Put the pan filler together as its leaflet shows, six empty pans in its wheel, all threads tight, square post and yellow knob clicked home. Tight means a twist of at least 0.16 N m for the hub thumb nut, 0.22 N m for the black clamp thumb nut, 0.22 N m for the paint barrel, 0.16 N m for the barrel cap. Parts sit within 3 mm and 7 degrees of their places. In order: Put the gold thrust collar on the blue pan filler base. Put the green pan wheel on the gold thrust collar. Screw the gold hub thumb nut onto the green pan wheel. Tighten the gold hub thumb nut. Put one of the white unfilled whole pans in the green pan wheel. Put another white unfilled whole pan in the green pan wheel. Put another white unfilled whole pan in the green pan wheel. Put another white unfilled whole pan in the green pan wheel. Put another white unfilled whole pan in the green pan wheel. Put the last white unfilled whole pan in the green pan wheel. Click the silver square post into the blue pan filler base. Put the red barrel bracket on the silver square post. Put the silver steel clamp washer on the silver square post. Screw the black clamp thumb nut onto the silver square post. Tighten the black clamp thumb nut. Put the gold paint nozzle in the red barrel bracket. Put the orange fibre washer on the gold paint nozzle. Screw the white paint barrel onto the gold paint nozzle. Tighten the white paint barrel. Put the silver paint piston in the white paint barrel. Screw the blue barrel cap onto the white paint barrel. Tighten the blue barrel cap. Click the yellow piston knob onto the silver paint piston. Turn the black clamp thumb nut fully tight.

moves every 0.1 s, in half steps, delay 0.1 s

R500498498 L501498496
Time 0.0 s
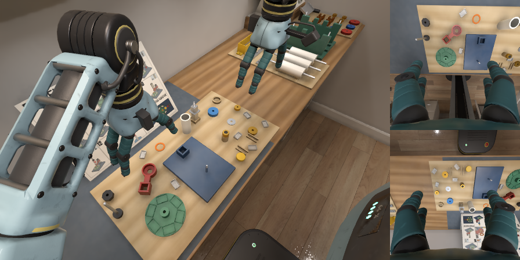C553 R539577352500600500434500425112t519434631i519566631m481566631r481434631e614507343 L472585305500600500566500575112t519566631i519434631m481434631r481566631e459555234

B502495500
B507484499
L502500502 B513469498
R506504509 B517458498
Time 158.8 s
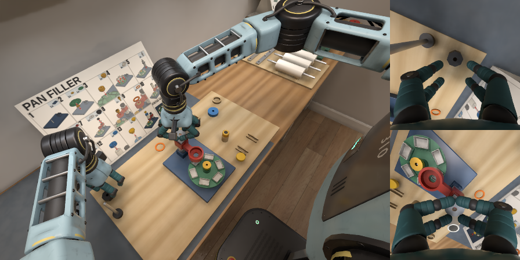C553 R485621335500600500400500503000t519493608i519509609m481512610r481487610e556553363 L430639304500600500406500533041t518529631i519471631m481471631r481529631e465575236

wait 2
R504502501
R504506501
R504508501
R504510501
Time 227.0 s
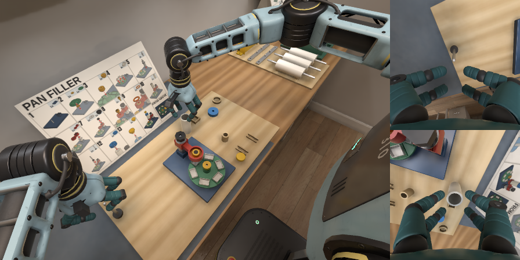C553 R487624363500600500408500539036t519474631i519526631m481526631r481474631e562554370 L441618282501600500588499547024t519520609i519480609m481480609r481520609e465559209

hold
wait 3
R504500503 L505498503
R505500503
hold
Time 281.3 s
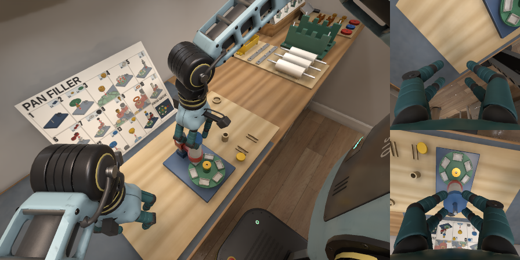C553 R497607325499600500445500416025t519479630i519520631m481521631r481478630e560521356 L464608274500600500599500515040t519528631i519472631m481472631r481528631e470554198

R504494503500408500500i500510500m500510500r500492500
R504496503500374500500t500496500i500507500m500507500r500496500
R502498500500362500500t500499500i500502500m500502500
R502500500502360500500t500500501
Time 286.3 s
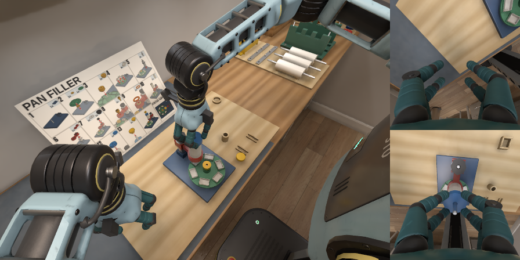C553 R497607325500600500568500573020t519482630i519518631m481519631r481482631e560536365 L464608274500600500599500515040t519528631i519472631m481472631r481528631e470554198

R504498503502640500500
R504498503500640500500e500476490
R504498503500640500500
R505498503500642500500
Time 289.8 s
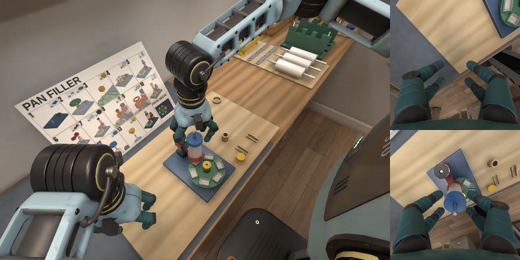C553 R496607325500600500591500541043t519471632i519530631m481530631r481471631e560535365 L464608274500600500599500515040t519528631i519472631m481472631r481528631e470554198

R502498500500358502500
R502500498500358500500
R502500498500360500500
R502500498500360500500
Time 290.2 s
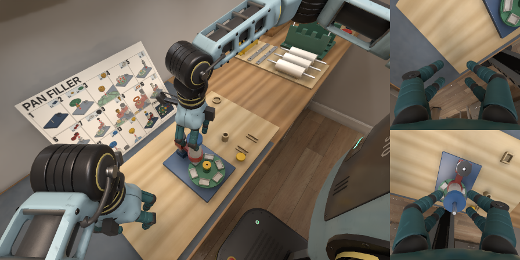C553 R496607325500600500539500592043t519471632i519530631m481530631r481471631e560538366 L464608274500600500599500515040t519528631i519472631m481472631r481528631e470554198

R504500499500360502500
R504498499500358502500e500508502
R504498499500360500500
R504498501500360500500
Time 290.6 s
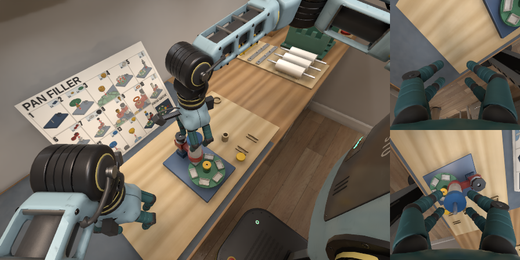C553 R496607325500600500447500585043t519471632i519530631m481530631r481471631e560541366 L464608274500600500599500515040t519528631i519472631m481472631r481528631e470554198

R504500501500360500500
R504500501500358500500
R504500501500366500500t500506500i500495500m500495500r500506500
R504500501500406500500
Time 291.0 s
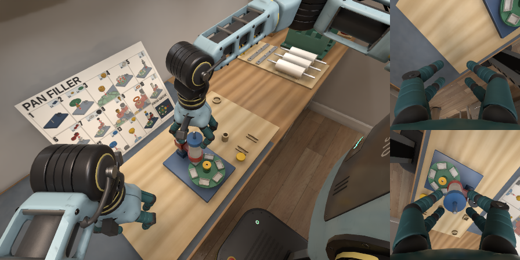C553 R497607325500600500401500516043t519471632i519530631m481530631r481471631e560543367 L464608274500600500599500515040t519528631i519472631m481472631r481528631e470554198

Rt500506500i500495500m500495500r500506500
R502500498t500506500i500495500m500495500r500506500
Rt500506500i500495500m500495500r500506500
R502500498500500500500t500506500i500495500m500495500r500506500
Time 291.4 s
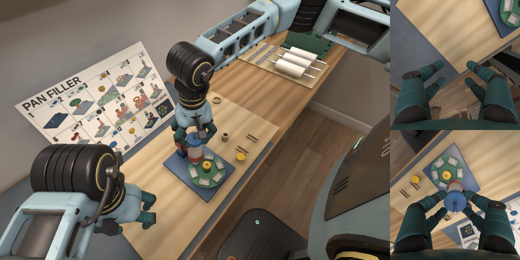C553 R497607325500600500403500475030t519478632i519524631m481524631r481478631e560544367 L464608274500600500599500515040t519528631i519472631m481472631r481528631e470554198

Rt500501499i500495500m500495500r500501499
R502500500i500498500m500501500r500500499
Rt500507498i500493498m500493498r500509497
Rt500513496i500486495m500486495r500518494
R504500501500508500500t499514495i500484494m500483494r500520493
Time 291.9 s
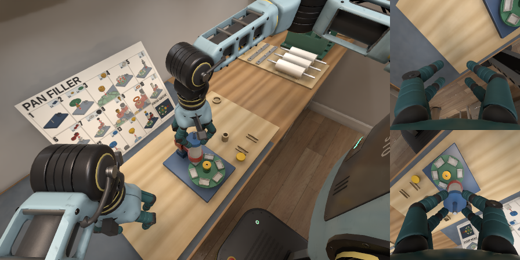C553 R497607325500600500403500475022t519482631i519519631m481520631r481480631e560544367 L464608274500600500599500515040t519528631i519472631m481472631r481528631e470554198

R502500500500548500500t499513495i500482493m500482493r500520493
R500500500500592500500t499513495i500481492m500481492r500520492e497492495
R500500500500626500500r500519492
R500500500500638502500m500481493
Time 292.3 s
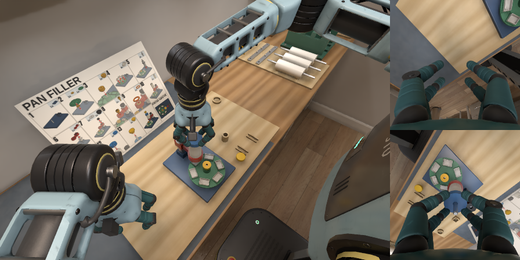C553 R497608325500600500400500508019t519484631i519519631m481519630r481482631e560543367 L464608274500600500599500515040t519528631i519472631m481472631r481528631e470554198

R502498502500640502500
R502500502500640500500
R502500502500640500500e501482496
R502500502500642500500
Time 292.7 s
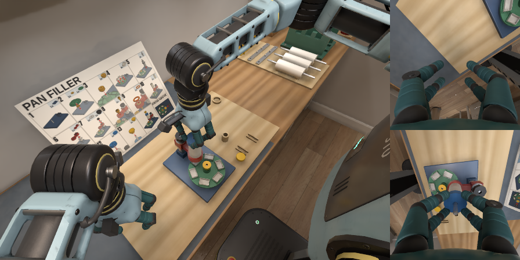C553 R496608325500600500440500580019t519484631i519519631m481519630r481482631e560542367 L464608274500600500599500515040t519528631i519472631m481472631r481528631e470554198

R502500502500642500500
R502500502500642500500
R503498505502640500500
R504498503502640500500
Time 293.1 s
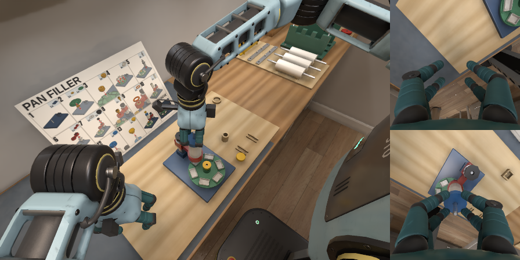C553 R496608325500600500522500598019t519483631i519518631m481519630r481482631e560539366 L464608274500600500599500515040t519528631i519472631m481472631r481528631e470554198

R504500503500640500500
R504500503500642500500
R504500501500642500500e500478492
R504500501500642500500
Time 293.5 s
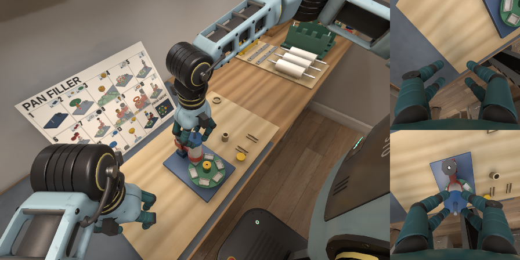C553 R497608325500600500588500548019t519484631i519518631m481519631r481482631e560537365 L464608274500600500599500515040t519528631i519472631m481472631r481528631e470554198

R504500501502640500500
R504498501500640500500
R504498501500640500500
R504498501500642500500
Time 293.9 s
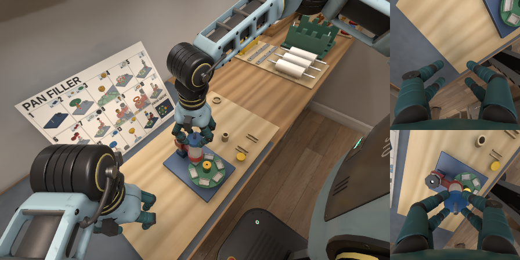C553 R497608325500600500594500466019t519484631i519519631m481519631r481482631e560533364 L464608274500600500599500515040t519528631i519472631m481472631r481528631e470554198

R504498501500642498500
R504498499500640500500e496474481
R502498498500640500500
R502498498500640500500
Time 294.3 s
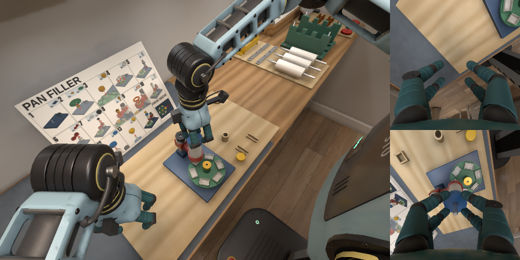C553 R497608325500600500536500407019t519484631i519519631m481519631r481482631e560529362 L464608274500600500599500515040t519528631i519472631m481472631r481528631e470554198

R504498499500642500500
R504498499500634500500
R504498501500594500500
R504498501498548500500
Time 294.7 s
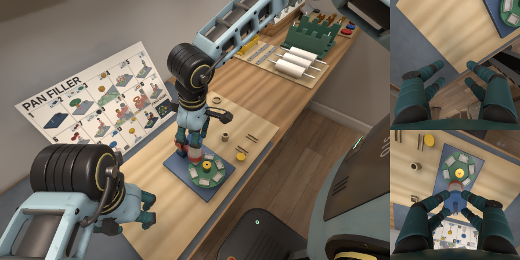C553 R497608325500600500456500410019t519484631i519519631m481519631r481482631e560524358 L464608274500600500599500515040t519528631i519472631m481472631r481528631e470554198

hold
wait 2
Rt500509497i500486495m500485495r500514495
R502496500t500503499i500495498m500495498r500505498
Rt500499500i500501500m500501500r500499500
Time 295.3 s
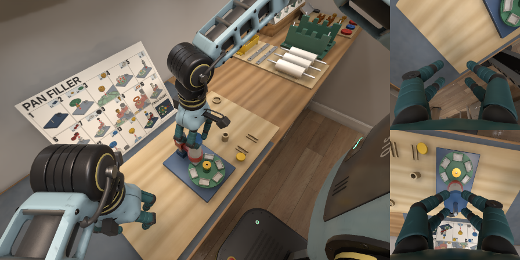C553 R497608325500600500445500417020t519483631i519519631m481520631r481482631e560523358 L464608274500600500599500515040t519528631i519472631m481472631r481528631e470554198

R504496499500492500500t500497500i500503500m500503500r500497500
R504496501500454500500t500495500i500504500m500504500r500495500
R504498501500412500500t499488500i500510500m500510500r500490500
R504498501500380500500t499490500i500508500m500511500r500491500
R504498501500368502500t499494500i500504500m500509500r500494500
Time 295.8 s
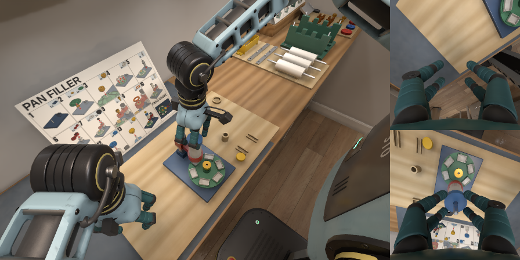C553 R497607325500600500466500406032t519477631i519525631m481525631r481476631e560524359 L464608274500600500599500515040t519528631i519472631m481472631r481528631e470554198

R502500500500364502500t500499500i500501500m500501500r500498500
R502500502500364502500m500497500
R502500500502364500500
R502500500502366500500e498518508
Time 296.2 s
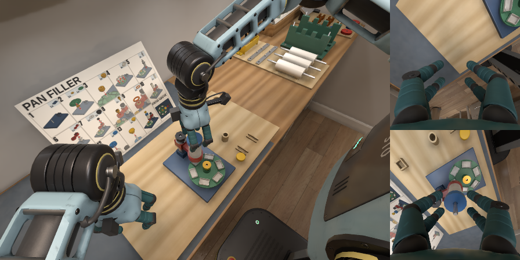C553 R497607325500600499544500410042t519471631i519529631m481531631r481471631e560529362 L464608274500600500599500515040t519528631i519472631m481472631r481528631e470554198

R502498500500366500500
R502498500500364500500
R502498500500364502500
R502500500500364502500
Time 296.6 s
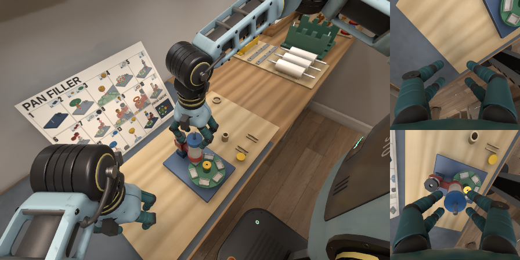C553 R497607325500600500596500471042t519471631i519529631m481529631r481471631e560533364 L464608274500600500599500515040t519528631i519472631m481472631r481528631e470553198

R502500500500366502500
R502500498500372500500t500505500i500495500m500495500r500505500
R502500500500410500500
R502500498500454500500t500505500i500495500m500495500r500505500
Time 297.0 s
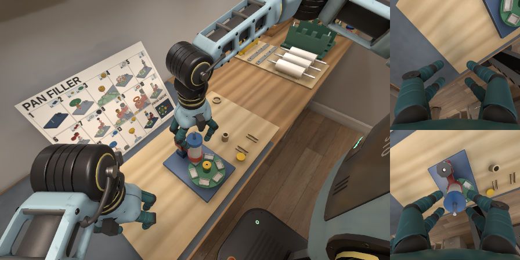C553 R496607325500600500587500550040t519472631i519528631m481528631r481472631e560536365 L464608274500600500599500515040t519528631i519472631m481472631r481528631e470553198

Rt500505500i500495500m500495500r500505500
R504500501t500505500i500495500m500495500r500505500
R504500501t500504500i500495500m500495500r500499500
Rt500504500i500495500m500501500r500499500
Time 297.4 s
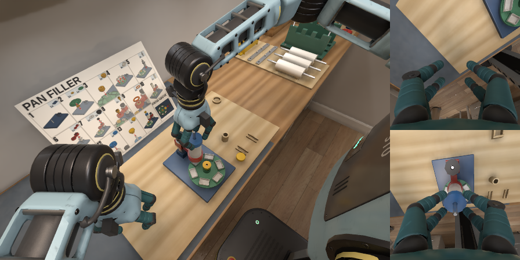C553 R496608325500600500575500566027t519479631i519522631m481523631r481476631e560537365 L464608274500600500599500515040t519528631i519472631m481472631r481528631e470553198

Rt500499500i500498500m500501500
Rt500504499i500494498m500492498r500510498
Rt500509497i500489496m500485496r500516496
R504500501500506500500i500489496
R504500501500540500500t500508497i500489496m500486495r500515495
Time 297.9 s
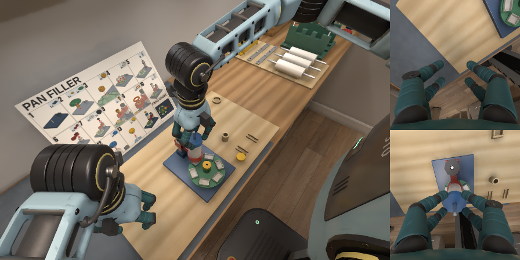C553 R496608325500600500575500566021t519481631i519518631m481521631r481477631e560537365 L464608274500600500599500515040t519528631i519472631m481472631r481528631e470553198

R504500501500580500500i500489496e499486494
R504500501500610500500
R504500501500620500500t499508497i500487495m500485494r500516494
R504500501500622500500t499510497i500485495m500483494r500518494
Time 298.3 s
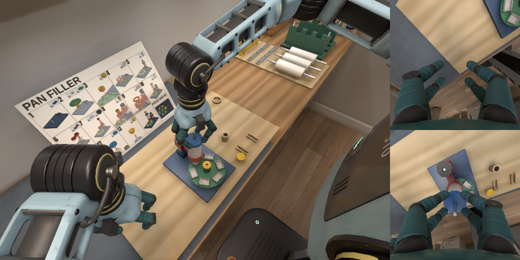C553 R496608325500600500591500542020t519482630i519518630m481520631r481478631e560535365 L464608274500600500599500515040t519528631i519472631m481472631r481528631e470554198

R504500501500622500500t499511496i500483494m500481493r500519493
R504500501500622500500r500519493
R504500501500622500500
R504500501500624500500i500484494e499478487
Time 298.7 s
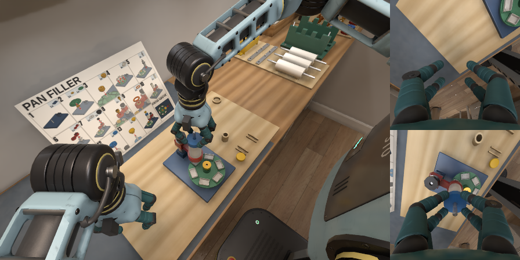C553 R497608325500600500592500461019t519483630i519517630m481520631r481479631e560533364 L464608274500600500599500515040t519528631i519472631m481472631r481528631e470554198

R504500501500616500500
R502500500500582500500
R502500500500542500500
hold
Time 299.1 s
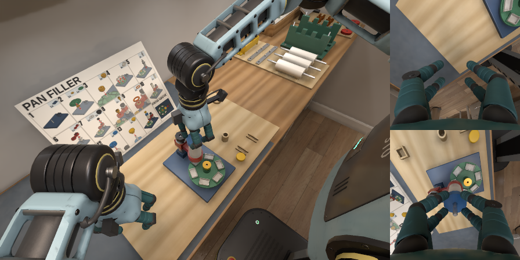C553 R497608325500600500548500412019t519483630i519517630m481520631r481479631e560529362 L464608274500600500599500515040t519528631i519472631m481472631r481528631e470554198

hold
hold
R502500500500526500500
R504500501500546500500
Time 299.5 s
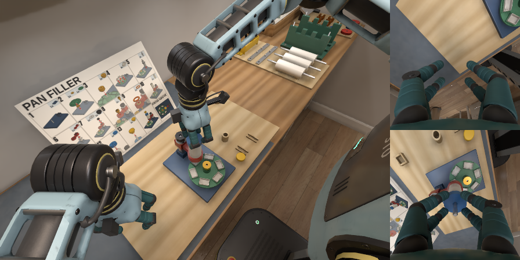C553 R497608325500600500543500410019t519483630i519517630m481520631r481479631e560529362 L464608274500600500599500515040t519528631i519472631m481472631r481528631e470554198

R504500501500544500500
hold
hold
hold
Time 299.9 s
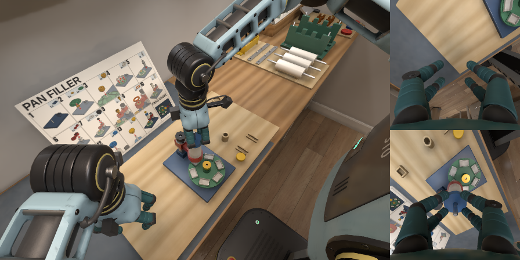C553 R497608325500600500522500403019t519483630i519517630m481521631r481479631e560528361 L464608274500600500599500515040t519528631i519472631m481472631r481528631e470554198

R502500500
R502500500500504500500
R502500500500518500500
R502500500500528500500
R504500501502526500500
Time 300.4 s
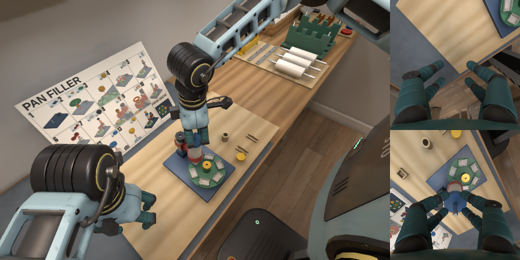C553 R497608325500600500517500401019t519483630i519517630m481521631r481479631e560528361 L464608274500600500599500515040t519528631i519472631m481472631r481528631e470554198

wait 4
Rt500505498i500492497m500489496r500509497
R502498500t500499500i500501500m500499500r500501500
Rt500498500i500502500m500502500r500498500
Rt500496500i500504500m500504500r500496500
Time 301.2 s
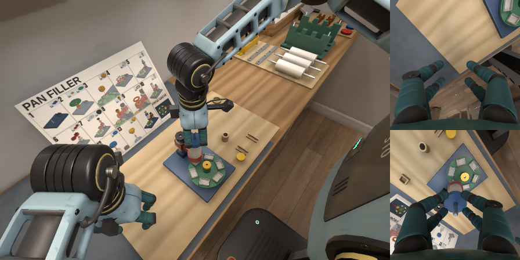C553 R497608325500600500509500400022t518481630i519519630m481523631r481478631e560527361 L464608274500600500599500515040t519528631i519472631m481472631r481528631e470554198

R502496500t500492500i500509500m500507500r500492500
R502492500500500500500t500497500i500505500m500502500r500497500
R504470501500488500500t500495501i500507500m500502500r500498500
R506448501500470500500i500503500
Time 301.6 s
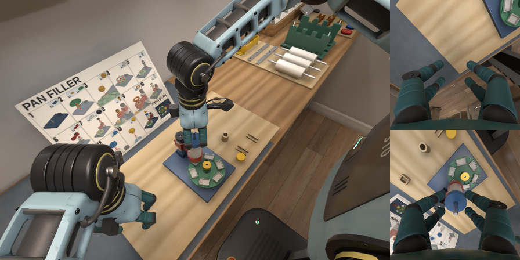C553 R497607325500600500509500400034t518475630i519525631m481527631r481472631e560527360 L464608274500600500599500515040t519528631i519472631m481472631r481528631e470554198

R518430504500440498500
R533430507501414496500
R555448512501396494500
R572470515500390492500
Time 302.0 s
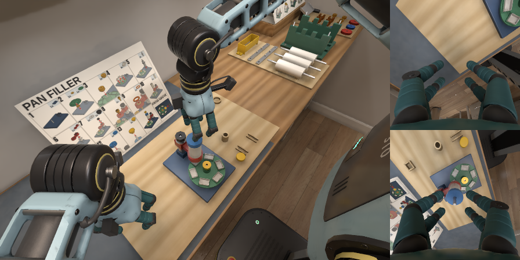C553 R500596326501600501545500411039t518472631i519528631m481528631r481472631e563524362 L464608274500600500599500515040t519528631i519472631m481472631r481528631e470554198

R584492518500388492500
R588506519498386489500
R586518518498386489500e544516542
R585528516496386489500e541520537
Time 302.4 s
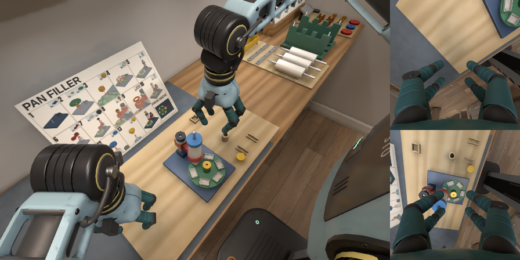C553 R514594329504600502591497459039t518472631i519528631m481528631r481472631e572524370 L464608274500600500599500515040t519528631i519472631m481472631r481528631e470554198

R579540515496388489500
R573548513494388489500
R565558512494388489500
R559566510492388488500
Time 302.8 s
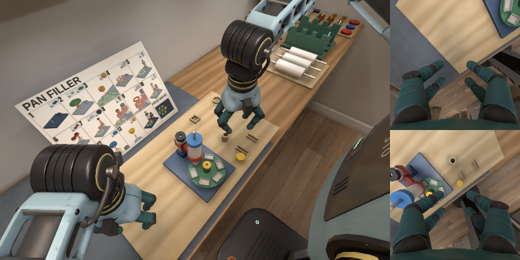C553 R527601331508600504596491525039t518472631i519528631m481528631r481472631e579528376 L464608274500600500599500515040t519528631i519472631m481472631r481528631e470554198

R549574508492388488500e508540518
R542578507490388488500e501540513
R532580505490390488500e494542509
R526582503488390487500e487544503
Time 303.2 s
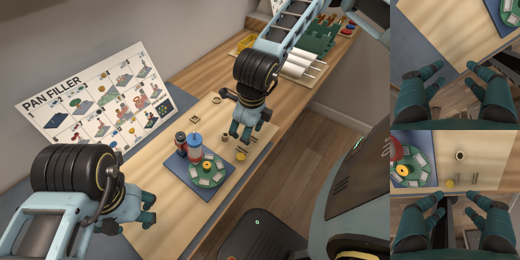C553 R534613333511599506564488575039t518472631i519528631m481528631r481472631e581536380 L464608274500600500599500515040t519528631i519472631m481472631r481528631e470554198

R520584502486390487500e484544501
R514586501486388489500e478544495
R510580500486388489500
R509570498486396489500
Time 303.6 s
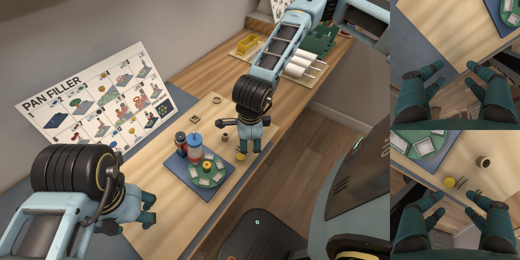C553 R538630333515599507494493600039t518472631i519528631m481528631r481472631e578543380 L464608274500600500599500515040t519528631i519472631m481472631r481528631e470554198

R506544499489428492500
R504520499495462497500
R502504500498488500500
hold
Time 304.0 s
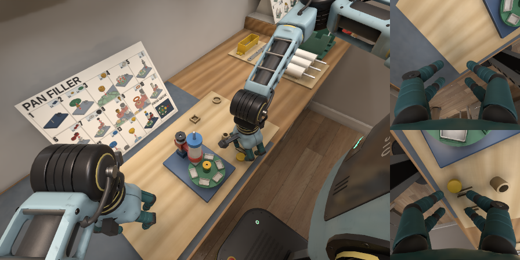C553 R539637333517598509455500589039t518472631i519528631m481528631r481472631e575548379 L464608274500600500599500515040t519528631i519472631m481472631r481528631e470554198

hold
hold
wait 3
R505504497498522510500
R507510495494544521500
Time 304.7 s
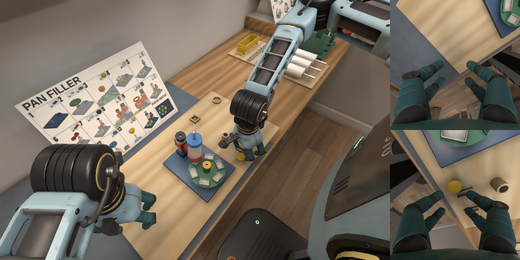C553 R538637333517598508455500589039t518472631i519528631m481528631r481472631e575548379 L464608274500600500599500515040t519528631i519472631m481472631r481528631e470554198

R509512494492560529500
R510514492492560529500
R508524493494542521500
R505534497
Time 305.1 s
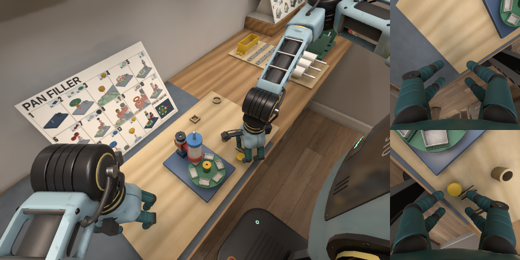C553 R539639332504600502483499599039t518472631i519528631m481528631r481472631e582550382 L464608274500600500599500515040t519528631i519472631m481472631r481528631e470554198

R502534498
R502524500t500505500i500496500m500495500r500504500
R502514500500500500500
Rt500505500i500496500m500495500r500504500
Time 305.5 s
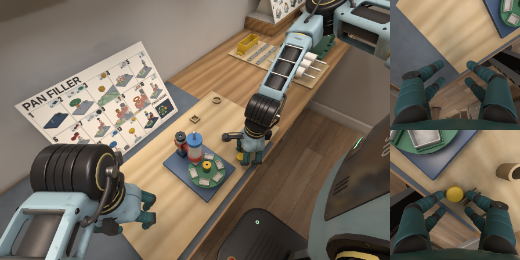C553 R539645331500600500492500600035t518475631i519526631m481526631r481474631e583554383 L464608274500600500599500515040t519528631i519472631m481472631r481528631e470554198

Rt500505500i500496500m500495500r500504500
Rt500505500i500496501m500499500r500504501
Rt500501500i500499501r500504501
Rt500499500i500501500r500505500
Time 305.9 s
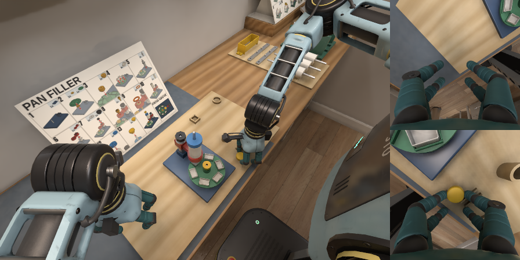C553 R539645332500600500492500600028t518479631i519523631m481524632r481479631e583554383 L464608274500600500599500515040t519528631i519472631m481472631r481528631e470554198

Rr500506500
Rr500506500
Rr500506500
Rr500506500
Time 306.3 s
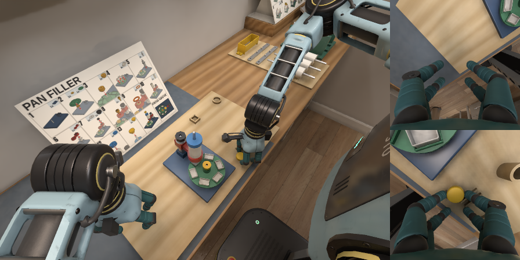C553 R539645332500600500492500600030t518478631i519524631m481524632r481485631e583554383 L464608274500600500599500515040t519528631i519472631m481472631r481528631e470554198

Rr500506500
Rr500506500
Rr500506500
Rt500504499i500495499m500494499r500505498
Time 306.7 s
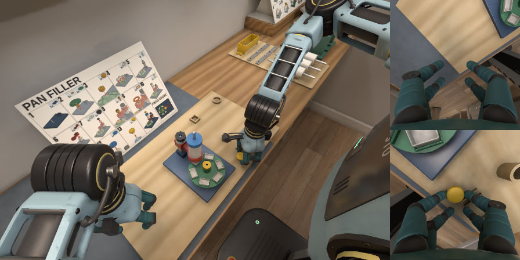C553 R539645332500600500492500600030t518478631i519524631m481524632r481491631e583554383 L464608274500600500599500515040t519528631i519472631m481472631r481528631e470554198

Rt500510497i500487497m500486496r500511494
Rt500511496i500485495m500483494r500512492
Rt500511496i500482494m500480493r500512493
Rt500513495i500479492m500479492r500510494
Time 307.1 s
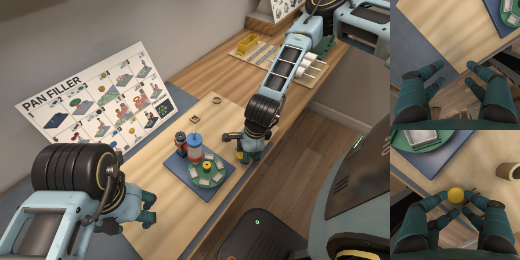C553 R539645332500600500492500600025t518481630i519522631m481521631r481503626e583554383 L464608274500600500599500515040t519528631i519472631m481472631r481528631e470554198

R501498494t500515494i500476490m500477490r500508495
Rt500517494i500473489m500475489r500508495
Rt500518493i500471487m500472487r500508495
Rt500519492i500469486m500471486r500508495
hold
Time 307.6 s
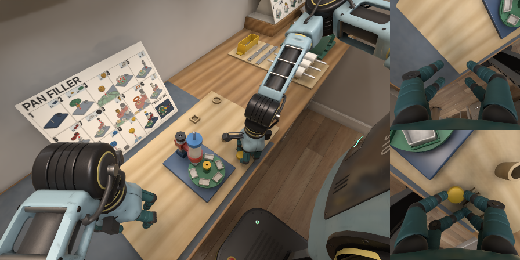C553 R540645332500600500492500600024t518481630i519521631m481519631r481511622e583554383 L464608274499600500599501515040t519528631i519472631m481472631r481528631e470554198

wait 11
R500492492
R500482492
R499462494
R500442498t500513495i500478491m500481491r500503498e511462504
